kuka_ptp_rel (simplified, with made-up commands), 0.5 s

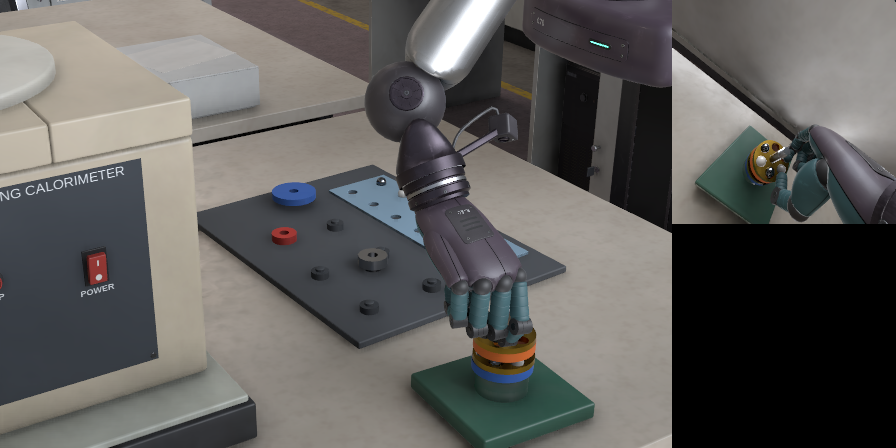R joints -43 66 -24 76 -100 -53 61, 516 370 81, 0 0 -100, -8 100 0, 7, tips 18 31 107, 18 63 108, 6 43 74, -10 40 66, -22 40 58. Torso joints 727. Base. Camera 1063 1104 631, -42 -80 -43, -88 47 -1

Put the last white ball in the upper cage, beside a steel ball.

PTP_REL {A1 -0.20, A2 -7.57, A3 -2.62, A4 5.07, A5 -3.86, A6 -4.23, A7 0.55}
GRIP(8.4)
SET_thumb({thumb_x 0.1, thumb_y -1.6, thumb_z -0.3})
SET_index({index_x 0.2, index_y 1.5, index_z 0.2})
SET_little({little_x 0.7, little_y -1.1, little_z 1.7})
